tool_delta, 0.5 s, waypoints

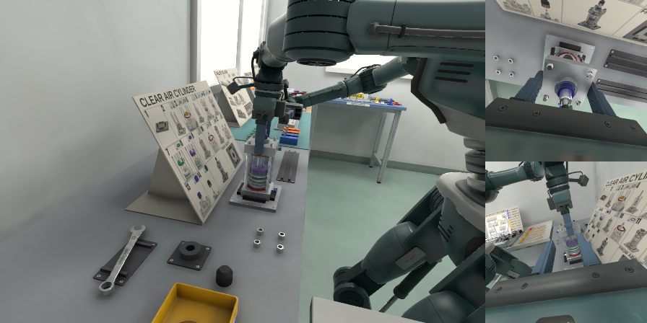R 127 176 855, -32 1 -95, -95 0 32, 40. L 64 215 673, -1 100 -1, 24 2 97, 75. Base. Camera 1143, 3 37 93, 100 -7 0

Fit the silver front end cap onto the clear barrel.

R500500500 L494503501499500500490 B500500500
